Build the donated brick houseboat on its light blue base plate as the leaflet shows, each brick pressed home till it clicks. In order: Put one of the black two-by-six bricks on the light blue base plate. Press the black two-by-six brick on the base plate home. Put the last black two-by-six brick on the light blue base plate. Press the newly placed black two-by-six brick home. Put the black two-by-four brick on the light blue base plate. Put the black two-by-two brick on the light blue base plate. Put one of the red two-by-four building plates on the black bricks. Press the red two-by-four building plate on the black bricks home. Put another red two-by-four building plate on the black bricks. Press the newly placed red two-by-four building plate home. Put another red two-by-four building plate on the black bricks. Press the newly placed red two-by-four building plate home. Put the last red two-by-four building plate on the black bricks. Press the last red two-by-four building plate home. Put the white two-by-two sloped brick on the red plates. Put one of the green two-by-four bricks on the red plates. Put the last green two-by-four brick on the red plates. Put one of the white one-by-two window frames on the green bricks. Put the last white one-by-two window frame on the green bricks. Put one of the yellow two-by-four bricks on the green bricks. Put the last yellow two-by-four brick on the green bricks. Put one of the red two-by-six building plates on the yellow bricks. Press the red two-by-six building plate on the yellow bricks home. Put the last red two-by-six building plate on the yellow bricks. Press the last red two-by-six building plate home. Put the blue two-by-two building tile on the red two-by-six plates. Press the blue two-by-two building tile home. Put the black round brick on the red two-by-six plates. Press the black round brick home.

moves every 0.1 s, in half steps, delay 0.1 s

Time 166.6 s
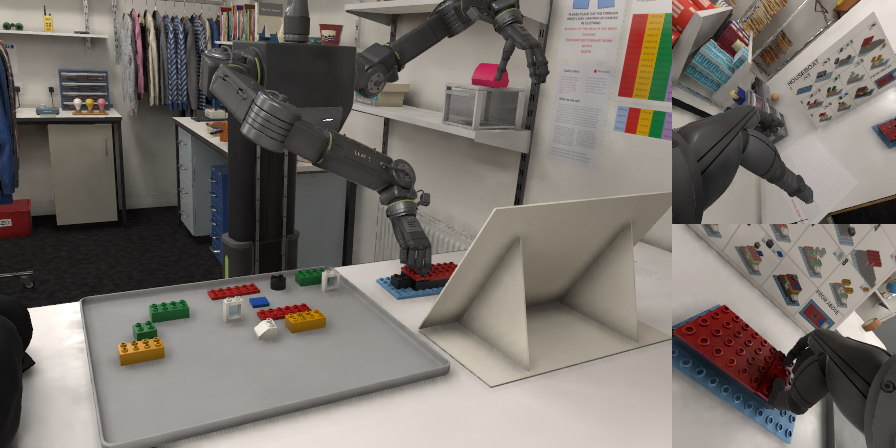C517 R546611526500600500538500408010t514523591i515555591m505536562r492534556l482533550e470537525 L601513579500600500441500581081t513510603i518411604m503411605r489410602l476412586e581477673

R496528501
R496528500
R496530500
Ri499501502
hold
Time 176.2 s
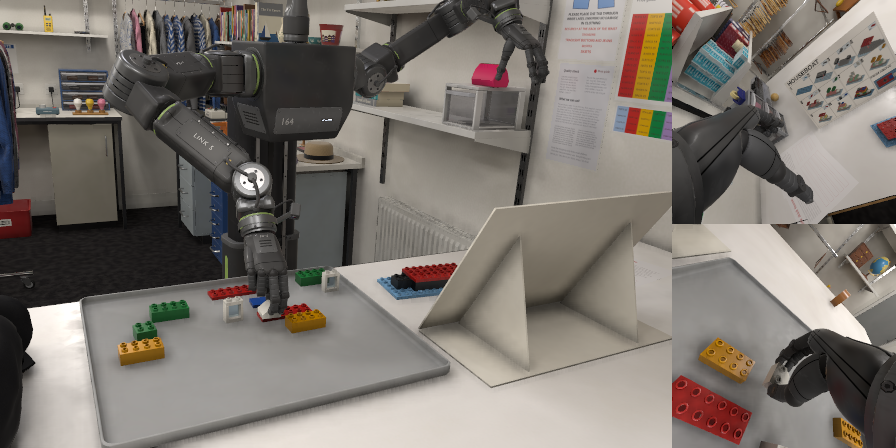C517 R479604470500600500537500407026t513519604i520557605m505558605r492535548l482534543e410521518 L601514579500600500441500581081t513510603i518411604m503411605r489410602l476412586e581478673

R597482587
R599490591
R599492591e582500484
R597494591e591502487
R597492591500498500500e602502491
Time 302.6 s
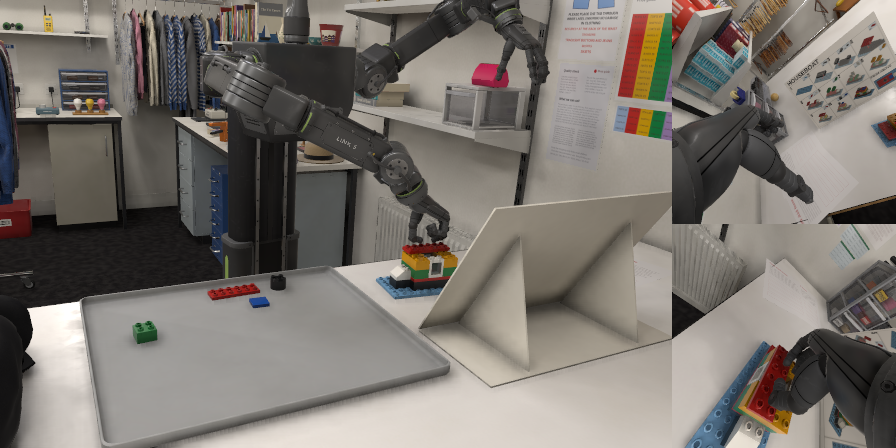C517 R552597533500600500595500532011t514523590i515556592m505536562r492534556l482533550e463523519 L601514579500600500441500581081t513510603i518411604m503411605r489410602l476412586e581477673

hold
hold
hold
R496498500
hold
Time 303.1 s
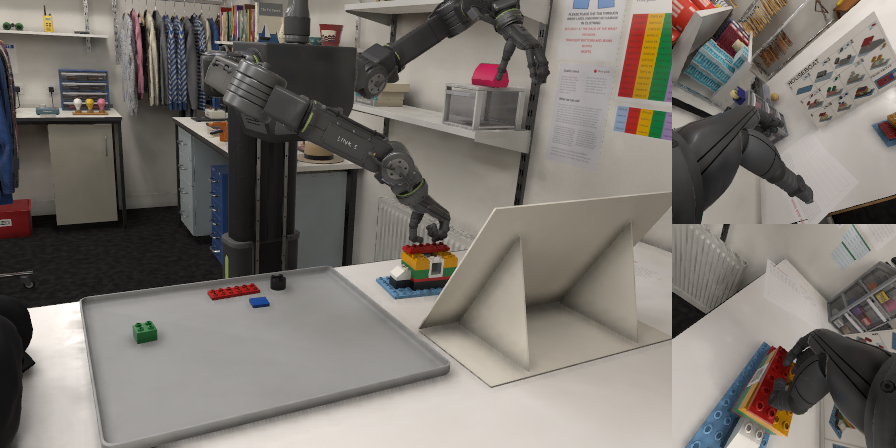C517 R552597533500600500595500532011t514523590i515556592m505536562r492534556l482533550e463523519 L601514579500600500441500581081t513510603i518411604m503411605r489410602l476412586e581478673

hold
hold
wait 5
R496504500500496500500
R493508498501492497500
R493512498
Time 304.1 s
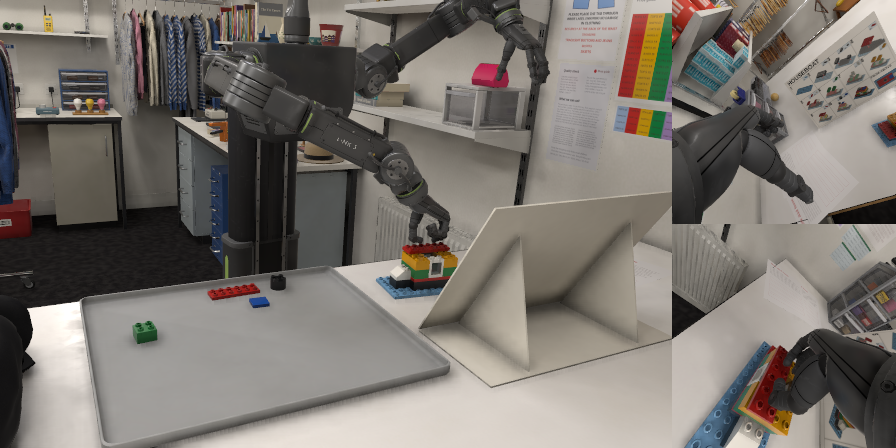C517 R552598533500600500594500533011t514523590i515556592m505536562r492534556l482533550e463523519 L601514579500600500441500581081t513510603i518411604m503411605r489410602l476412586e581478673

R494510500
R496506501500502500500
R499502503500506500500
R500500504
R500500506500504500500
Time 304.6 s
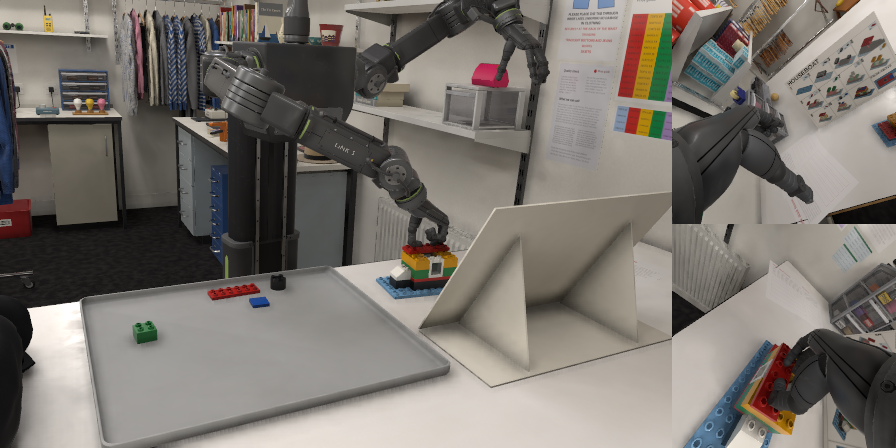C517 R552600533500600500594499534011t514523590i515556592m505536562r492534556l482533550e462526519 L601514579500600500441500581081t513510603i518411604m503411605r489410602l476412586e581478673

R497498508
R493498505
R492498501
R490498495t501500501
R493498494
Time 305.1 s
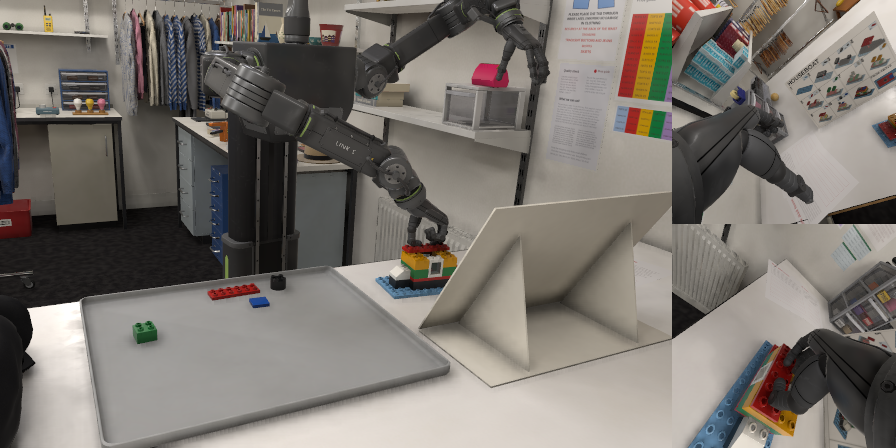C517 R552600534500600500594500533010t514523590i515556592m505536562r492534556l482533550e462525519 L601514579500600500441500581081t513510603i518411604m503411605r489410602l476412586e581478673

R497500493
R502500495
R504500499
R505500502t499500500
R504500505
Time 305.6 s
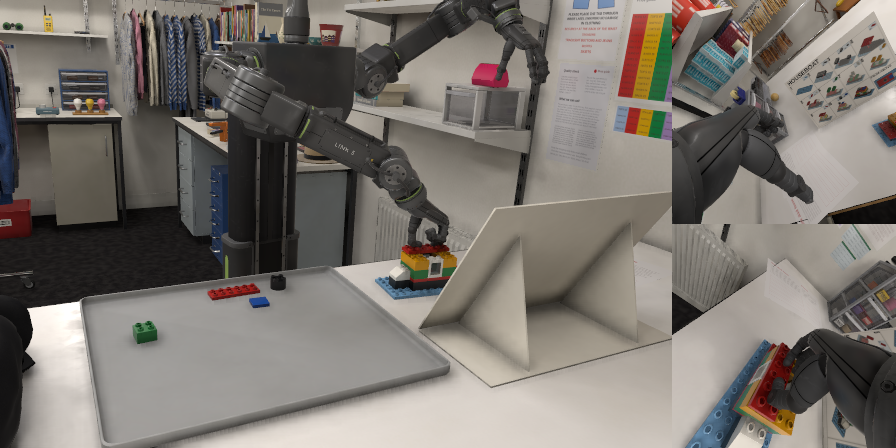C517 R552600533500600500594500533010t515523591i515556592m505536562r492534556l482533550e462526519 L601514579500600500441500581081t513510603i518411604m503411605r489410602l476412586e581478673

R500510504
R495520504t499500500
R494524502
R494528502i499501500
R496530501
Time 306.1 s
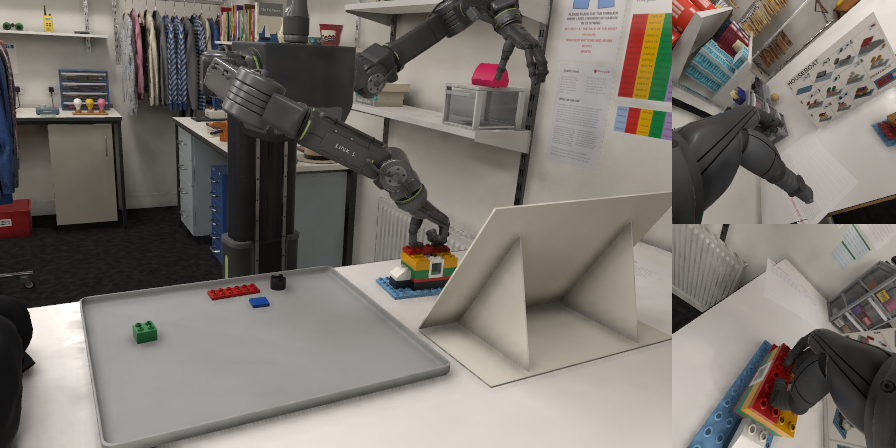C517 R552600533501600500595499532010t514523590i515556591m505536562r492534556l482533550e463526519 L601513579500600500441500581081t513510603i518411604m503411605r489410602l476412586e581477673

R495530504i499501501
R497532503i499501502
R497534503t501501501i500500501
Rt501503500i500497500m500500498r500500498l500500499
R497536503t501505499i500496499m500500497l500500498
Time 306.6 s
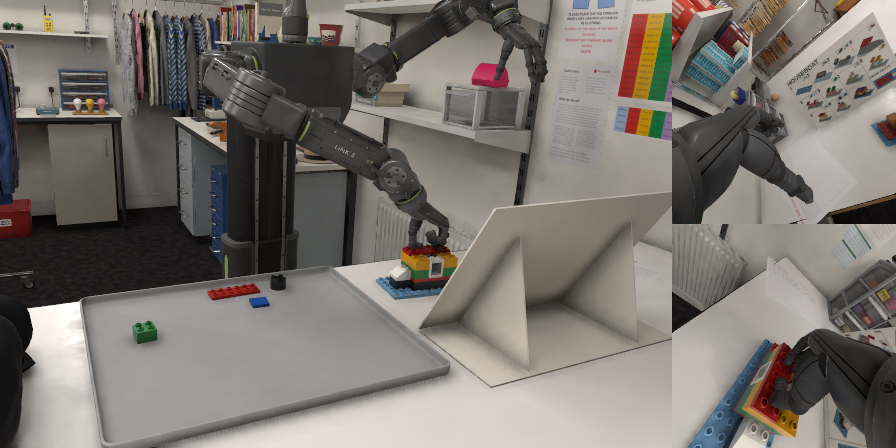C517 R552601533501600500595499532009t514524589i515556590m505536562r492534556l482533550e464527520 L600513579500600500441500581081t513510603i518411604m503411605r489410602l476412586e581477673

Rr500500497
R499534503t501503501i500498500m500500497l501500498
Rt501502501i500499500r500500498l501500498
Ri500499501m500500497r500500498
Rt501501502i500500501r500500498l500500498
Rm500501498
Rt501500502m500501500r500501499l500501499
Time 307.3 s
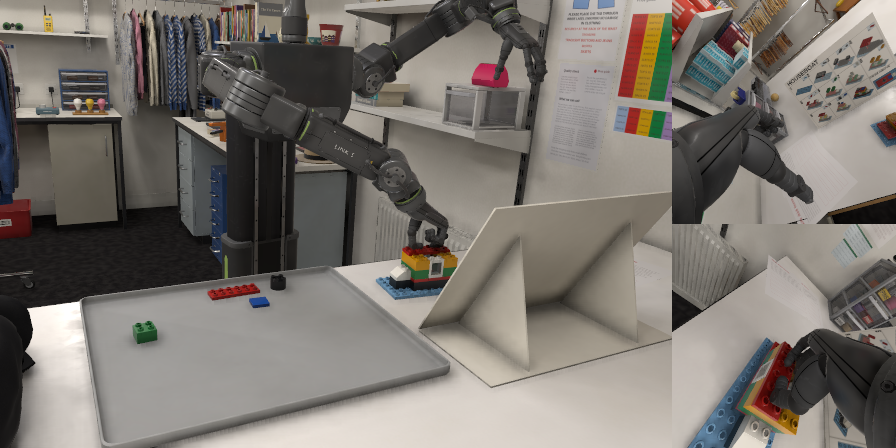C517 R552601533500600499595500532007t514526588i515555590m505536556r492533551l482533546e464527520 L600513579500600500441500581081t513510603i518411604m503411605r489410602l476412586e581477673

R500530504i500501501
R500510504t501499502m500500502l500500501e500500500
R500490504r500501501
R499482503r500500501
R497478503m500500501
Rt500498501i499501501m500500505r500498503l501498503
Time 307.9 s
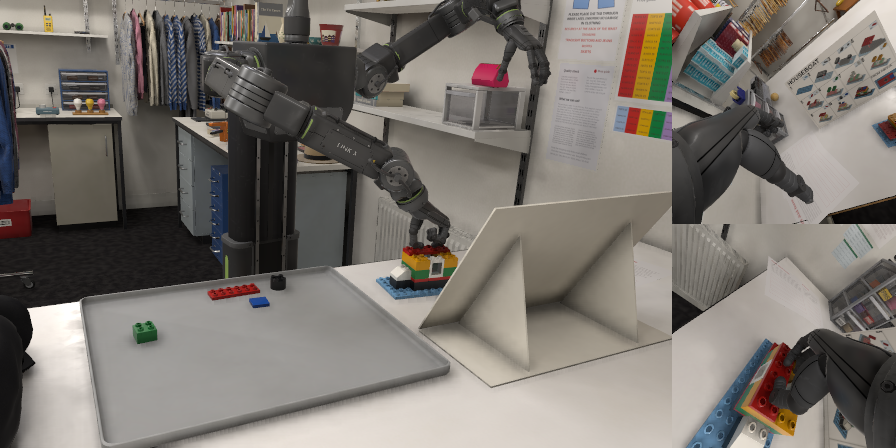C517 R552600533500600500595500533009t514525590i515555591m505537557r492534551l482533546e463525520 L602514578500600500441500581081t513510603i518411604m503411605r489410602l476412586e581477673

R491488504
Ri500500501m500500504l500499502
R497498499500498500500r500500501
Rr500501501l500501501
R498502501
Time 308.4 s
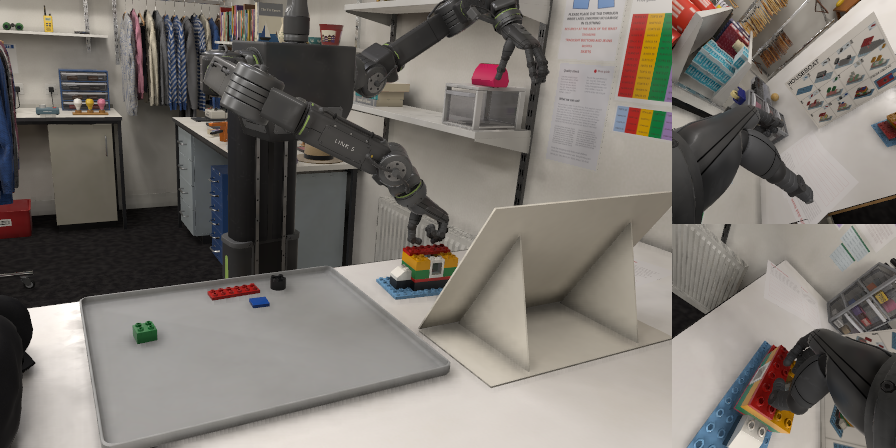C517 R552598533500600500594500533011t514523591i515556592m505537562r492533554l482532549e462524519 L601513579500600500441500581081t513510603i518411604m503411605r489410602l476412586e581477673

R496508501
R494516502r500500501
R494522502
R496524501
R496524501
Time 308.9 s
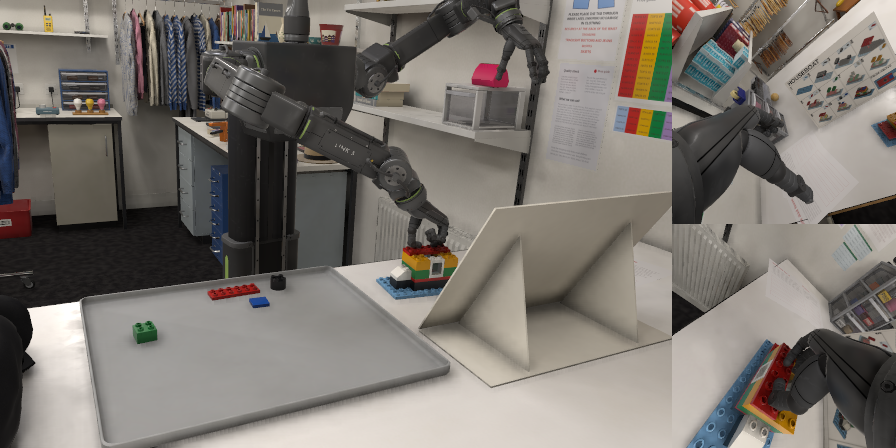C517 R552600533500600500594500534011t514523590i515556592m505537563r492533555l482532550e462526519 L601513579500600500441500581081t513510603i518411604m503411605r489410602l476412586e581477674

R498528501
R499528503i500499499
R499530503
R501532502
R501532502
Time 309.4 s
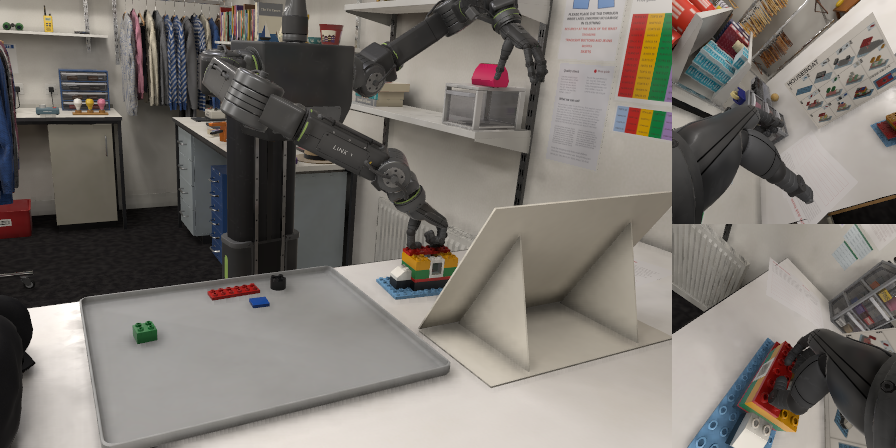C517 R551601533500600500594500533010t515524587i514557591m505537563r492533555l482533550e463527520 L600513579500600500441500581081t513510603i518411604m503411605r489410602l476412586e581477673

R499534503t499498505i500498501
R499534503
Rt500497505
Rt500497506i500499502
hold
Ri500500503
Rt499496507
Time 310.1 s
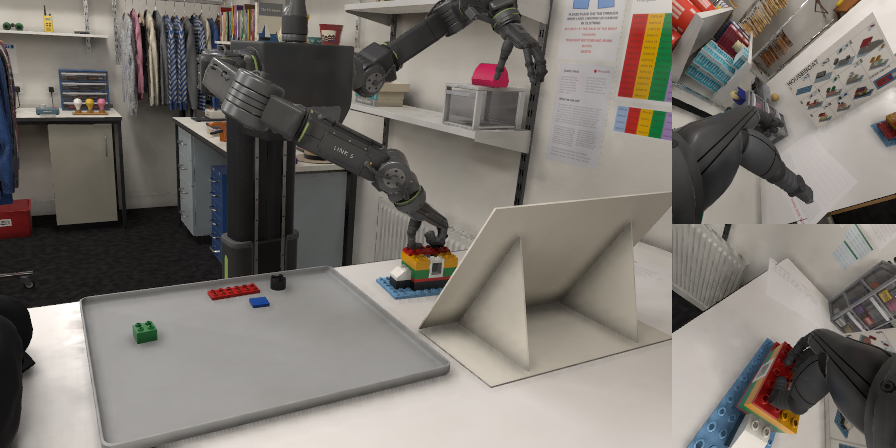C517 R552601533500600500594500533009t514524588i515555590m505537563r492533555l482533550e463527520 L600513579500600500441500581081t513510603i518411604m503411605r489410602l476412586e581477673

Ri499500503
Ri499501503
R496534501t499496507
R496518501t499496506
R496500500t499494506i499505502
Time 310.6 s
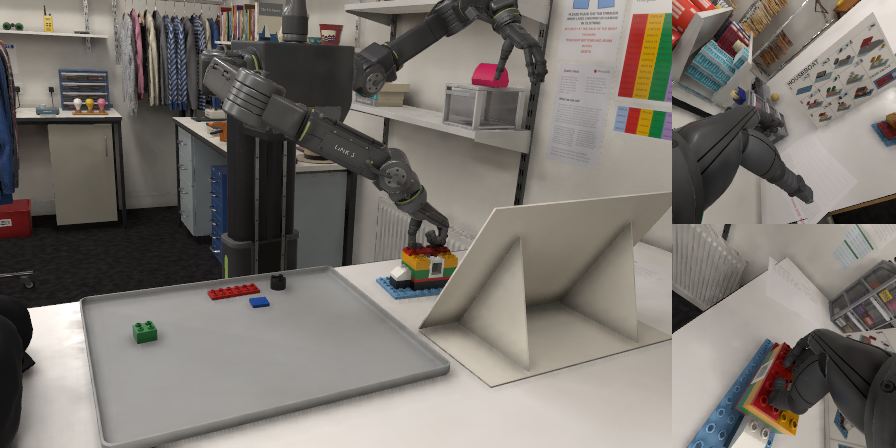C517 R552601533500600500594500533009t514523590i515554591m505537563r492533555l482533550e464527520 L601513580500600500441500581081t513510603i518411604m503411605r489410602l476412586e581477673

R496490501t499493505
R494480500i499505501e490480495
R484466498501506497500t498488502i498509500e486468492
R468454495499514498500t499486499i499511499
R440458489499524498500t500494497i500505498
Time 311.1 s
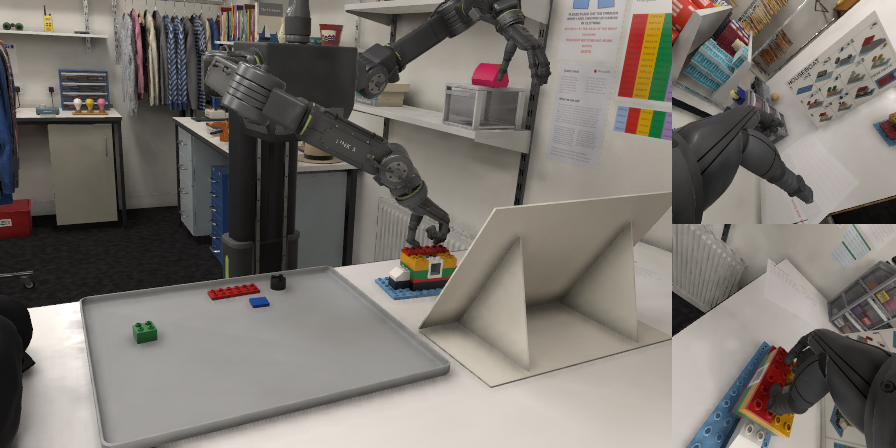C517 R551597532500600500595500532023t513514595i513563593m505537563r492533555l482533550e462524519 L602514579500600500441500581081t513510603i518411604m503411605r489410602l476412586e581477673

R411468480499534498500t500501497
R389484472500542500500t500504497i500498499e400454480
R375494470502546499500t500503498e384484482
R370502468503548501500i500499500
R368504469500548500500
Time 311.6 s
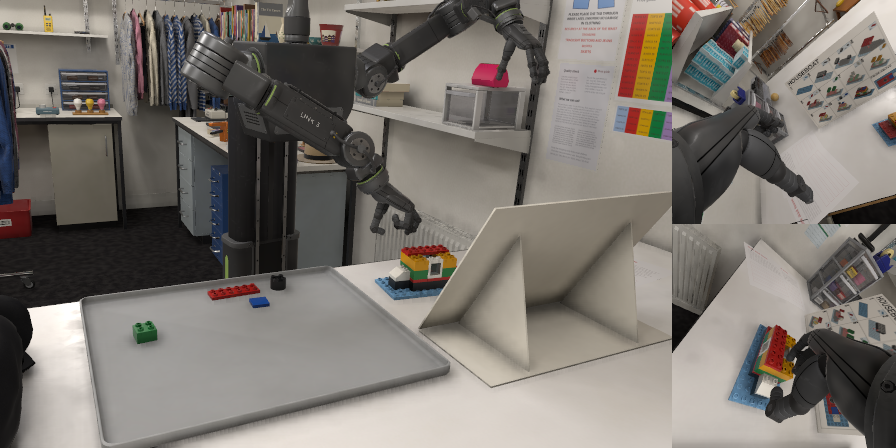C517 R531592527501600500600499506025t513513591i513565591m505537563r492533555l482533550e446513515 L601514579500600500441500581081t513510603i518411604m503411605r489410602l476412586e581477673

R368504469501548502500
R370504468501548502500
R370504468501548502500
R370506468501548502500
R369506466499548503500
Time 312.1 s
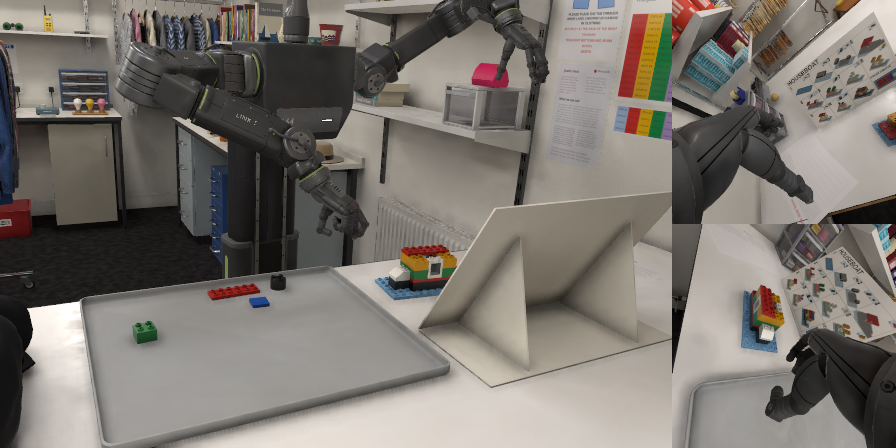C517 R504593520501600500596499471025t513514590i513565591m505537563r492533555l482533550e416518517 L601513579500600500441500581081t513510603i518411604m503411605r489410602l476412586e581477673

R369506466499548503500
R368506467499548503500
R368506467501548502500
R369512466501548502500
R374520467501548502500
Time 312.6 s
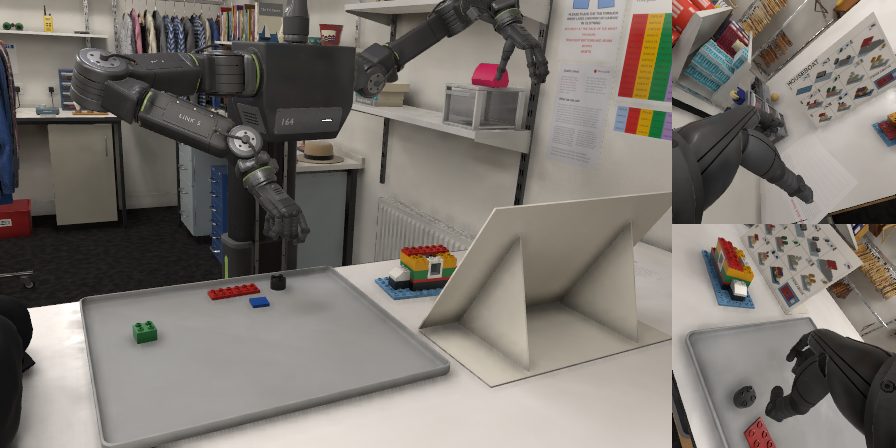C517 R477594513501600500580499440025t513514590i513565591m505537563r492533555l482533550e390522529 L601513579500600500441500581081t513510603i518411604m503411605r489410602l476412586e581477673

R387542473499546503500
R405564476499544503500
R434576484499540503500
R460576492501534502500
R480564497500526500500
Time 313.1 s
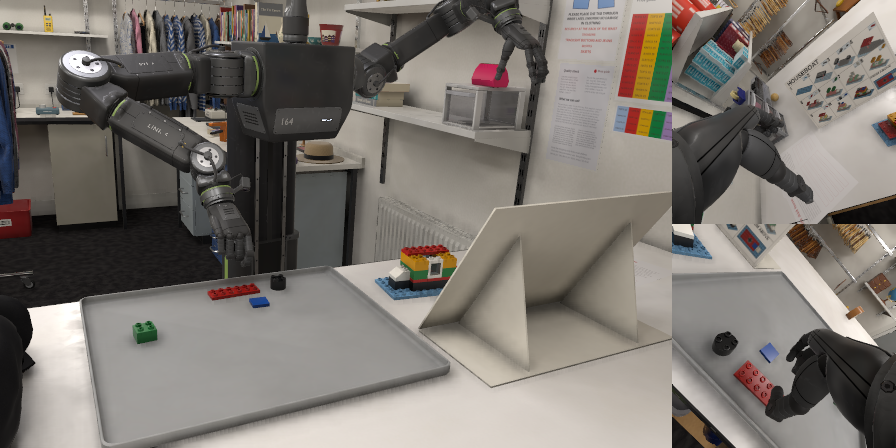C517 R457605507501600500556500417025t513514590i513565591m505537563r492533555l482533550e378524540 L601513579500600500441500581081t513510603i518411604m503411605r489410602l476412586e581477673

R491548499500518500500
R496528501498510501500
hold
hold
hold
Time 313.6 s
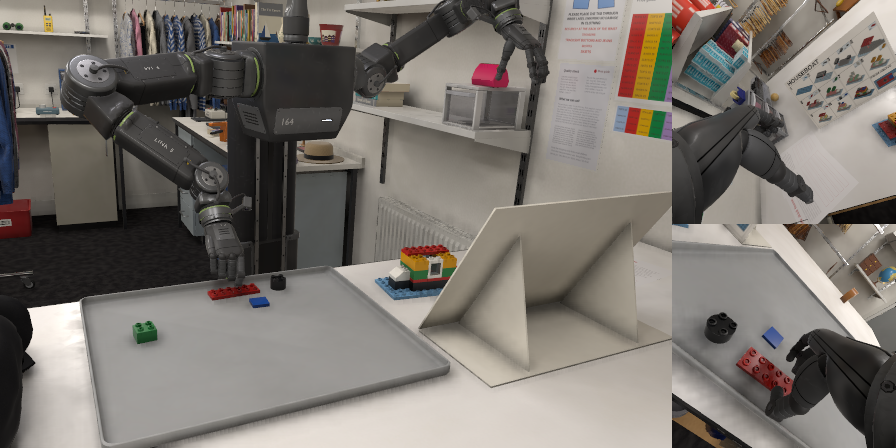C517 R455613507501600500547500412025t513514590i513565591m505537563r492533555l482533550e381526536 L601514579500600500441500581081t513510603i518411604m503411605r489410602l476412586e581477673

hold
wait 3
R500498504
hold
R501500504
hold
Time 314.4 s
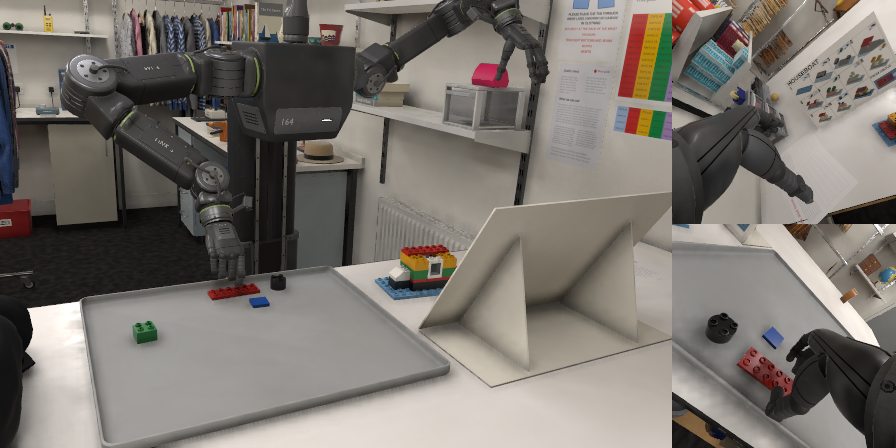C517 R455613507500600500547500412025t513514590i513565591m505537563r492533555l482533550e382526536 L601514579500600500441500581081t513510603i518411604m503411605r489410602l476412586e581477673

R501500502
hold
R500498500
R507502491
R514508480
R518516474501500502500
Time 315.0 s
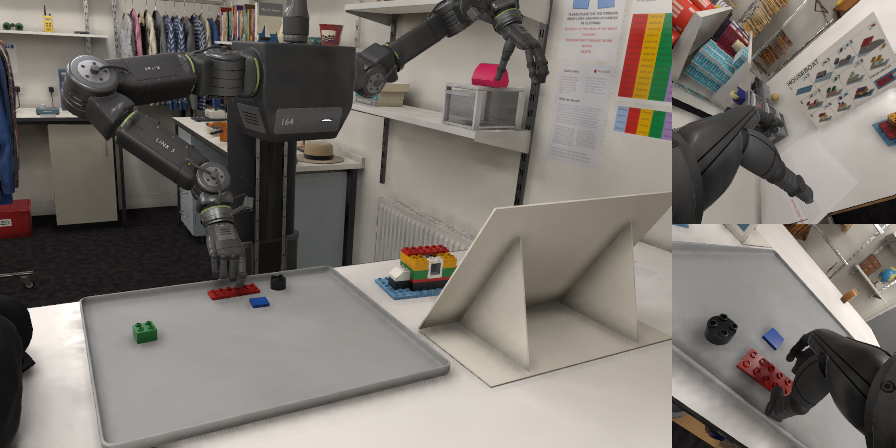C517 R456613506501600500548499412025t513514590i513565591m505537563r492533555l482533550e382526536 L601513579500600500441500581081t513510603i518411604m503411605r489410602l476412586e581477673

R518520474
R513522482
R505520492
R503512497
R502506495
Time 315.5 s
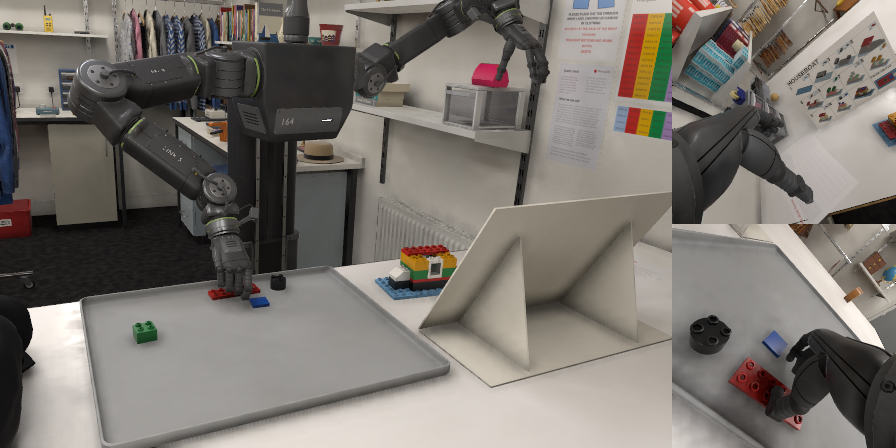C517 R459617502500600500548500412025t513514590i513565591m505537563r492533555l482533550e387528531 L601514579500600500441500581081t513510603i518411604m503411605r489410602l476412586e581477673

R503504492t501501500
R505502490
R505502490
R503500490
R502492495
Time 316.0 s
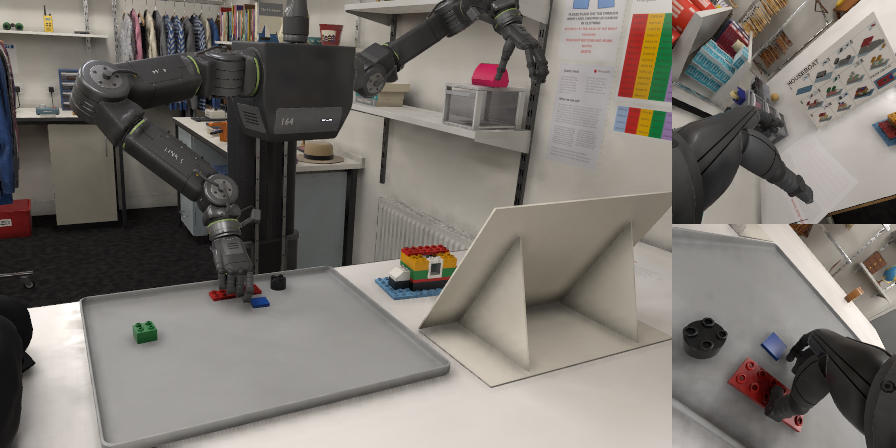C517 R460618500499600501548501412025t513514590i513565591m505537563r492533555l482533550e389528530 L601514579500600500441500581081t513510603i518411604m503411605r489410602l476412586e581477673

R499484498
R494474511
R485472523
R481476535
R481484535
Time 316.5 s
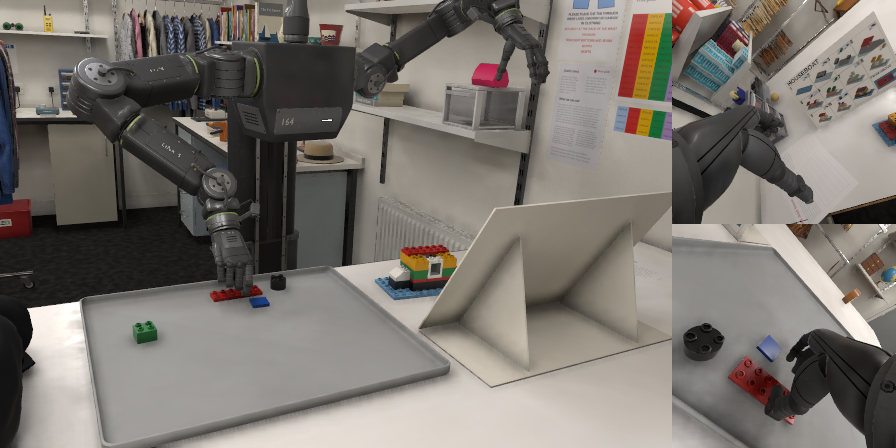C517 R459614502500600500547500412024t514514590i513565591m505537563r492533555l482533550e387527532 L601514579500600500441500581081t513510603i518411604m503411605r489410602l476412586e581477673

R488492524t499500500
hold
hold
R499500503
hold
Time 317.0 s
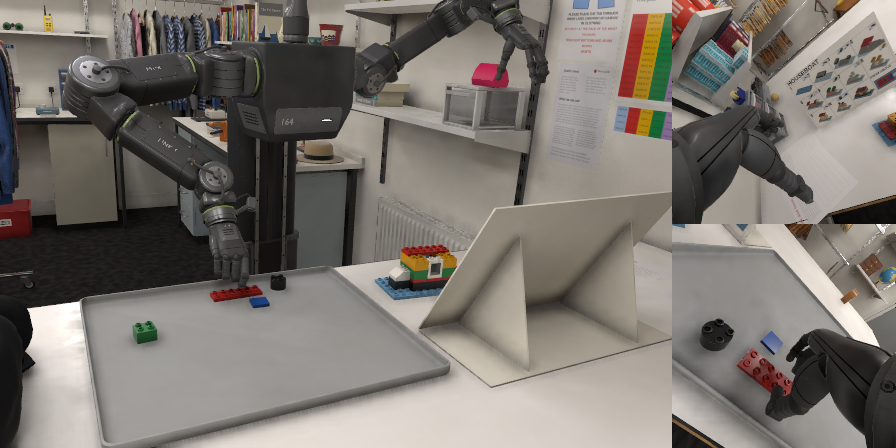C517 R457612505500600500547500412024t513514590i513565591m505537563r492533555l482533550e383527534 L601514579500600500441500581081t513510603i518411604m503411605r489410602l476412586e581477673

hold
hold
hold
hold
R499510503500502500500
R500522504499504498500
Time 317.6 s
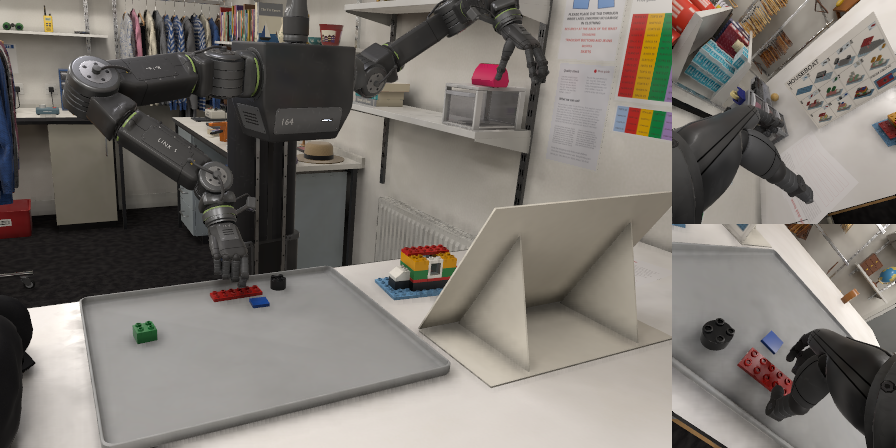C517 R457612505500600500547500412024t513514590i513565591m505537563r492533555l482533550e383527535 L601514579500600500441500581081t513510603i518411604m503411605r489410602l476412586e581477673

R500530504
R499532503
R499528503500502500500
R499522503
R499512503
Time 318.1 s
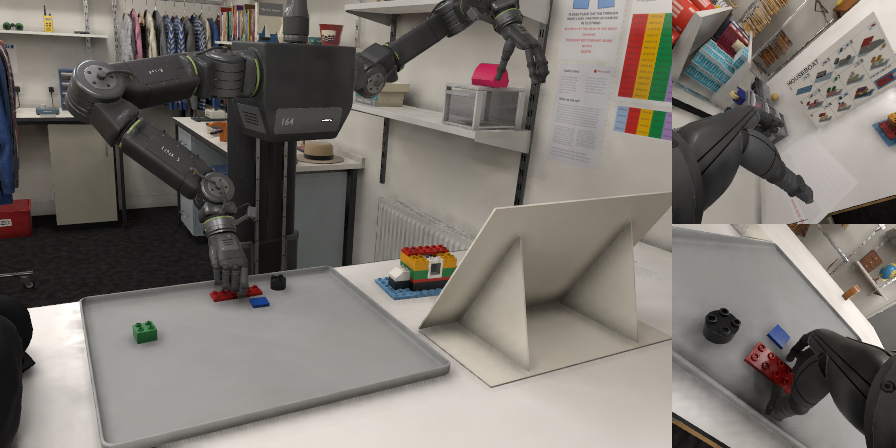C517 R457618506500600500546500411024t513514590i513565591m505537563r492533555l482533550e386529533 L601514579500600500441500581081t513510603i518411604m503411605r489410602l476412586e581477673

hold
hold
Rt501502500i500498501
Rt501504500i500496501
hold
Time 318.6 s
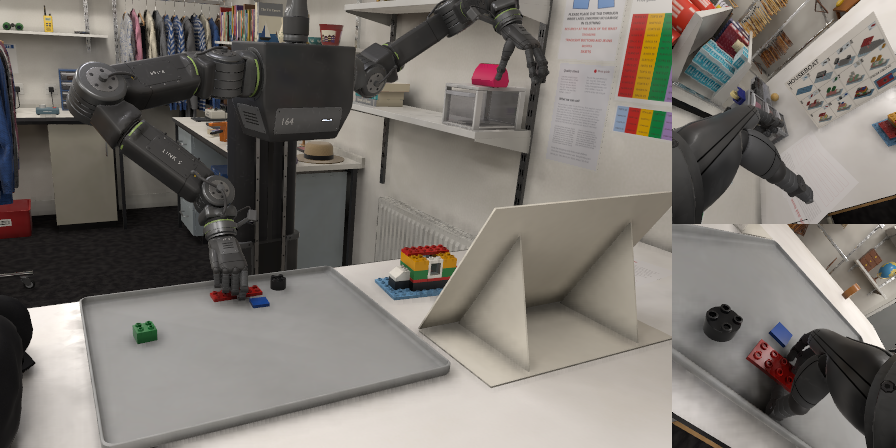C517 R457619506501600500545500411023t513515590i513565590m505537563r492533555l482533550e387529532 L601514579500600500441500581081t513510603i518411604m503411605r489410602l476412586e581477673

Ri500496501
Ri500496501
Rt500501501i500496501
Ri500499500
Rt501507498i501493498m500500498r500501498l500501499
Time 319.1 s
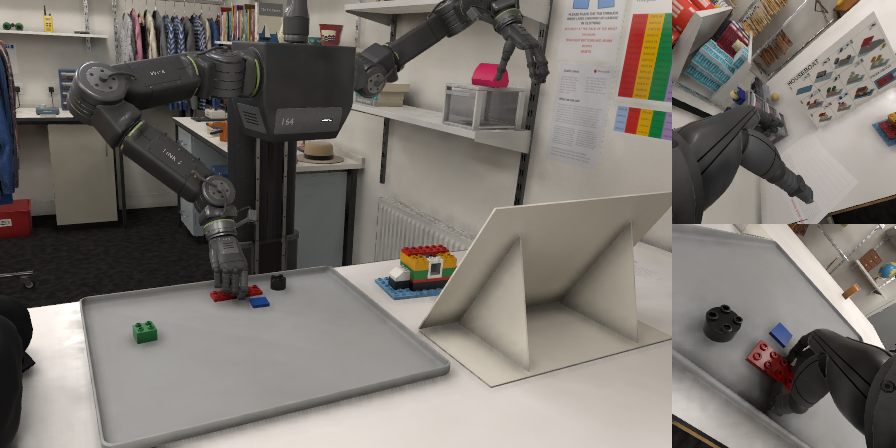C517 R457619505501600500545500411017t514519590i514560591m505537563r492533555l482533550e387529532 L601514579500600500441500581081t513510603i518411604m503411605r489410602l476412586e581477673

Rt501513496i502487495m500500497r500500497l500500498
Rt502515495i503485494
Rt502516495i503484494m500500497r500500498l501500498
Rr500500498l501501498
Rm500500497r500500498
Rr500500498l500500498
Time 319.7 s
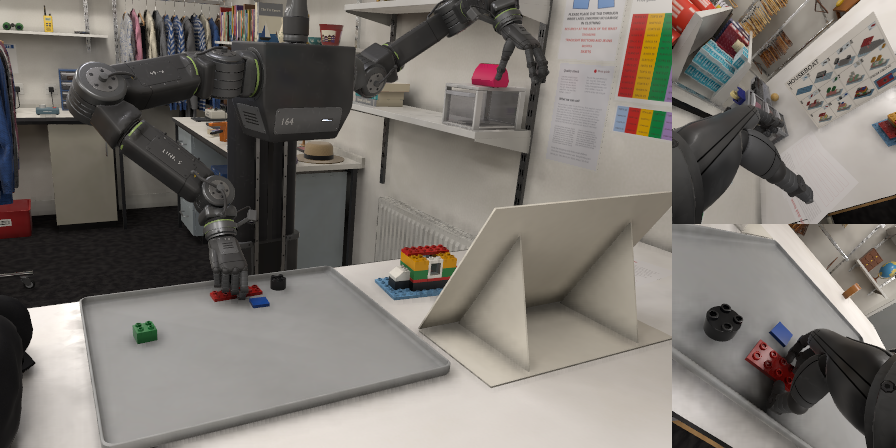C517 R457619506500600500545500411016t514520590i515559590m505537558r492534552l483533547e387529532 L601514579500600500441500581081t513510603i518411604m503411605r489410602l476412586e581477673

hold
Rm500500498r499500498l500500498
R498502501
R498494501
R498482501m500500498r500501499l500501499
R499462503
R501442502
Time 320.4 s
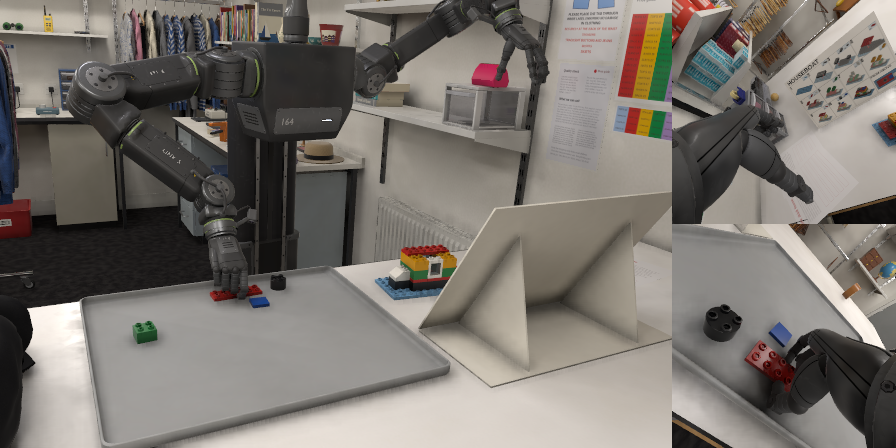C517 R457619505500600500545500411016t514519591i515559591m505537555r492534549l482534544e386529532 L601514579500600500441500581081t513510603i518411604m503411605r489410602l476412586e581477673

R506416504
R517396504500502500500t502517493m500501499r500501499l500501499
R541390512500504500500
R570400516
R600426522500504500500e572488436
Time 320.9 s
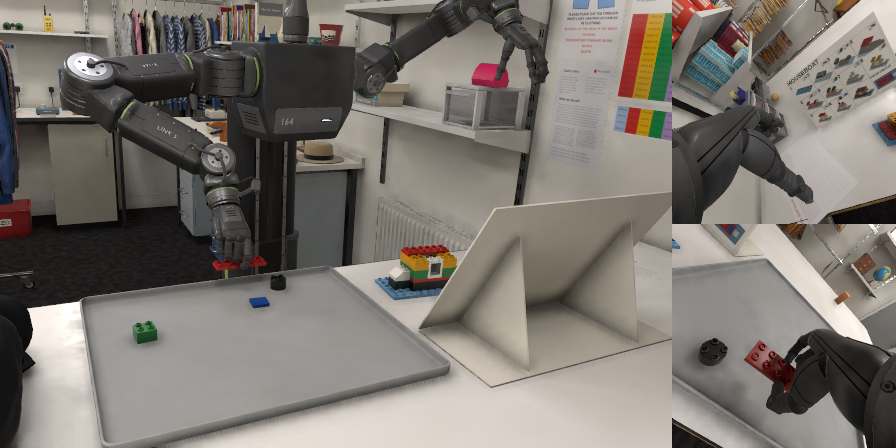C517 R460601506500600500544500410016t514519591i515559591m505538553r492535547l482535543e381525537 L601513579500600500441500581081t513510603i518411604m503411605r489410602l476412586e581477673

R623454526500504500500
R635476528500504500500
R637488529500504500500
R638492531500504500500e657500434
R637492533500504500500e666484447
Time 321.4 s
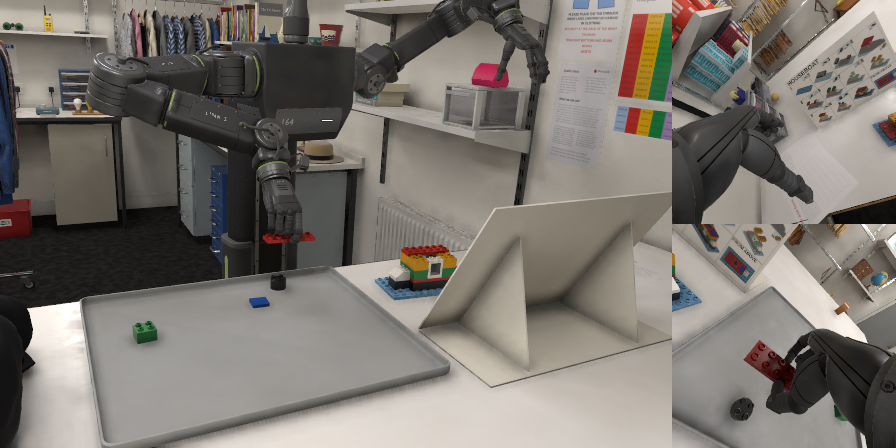C517 R484591511500600500541500409016t515520591i515559591m505538553r492535547l482535543e403524521 L601514578500600500441500581081t513510603i518411604m503411605r489410602l476412586e581477673

R637492533499504498500e674462463 Le501500497
R638492531499504498500e679444481
R637492529499504498500e675438500
R637492529500506500500e669446517
R635492530e660464531
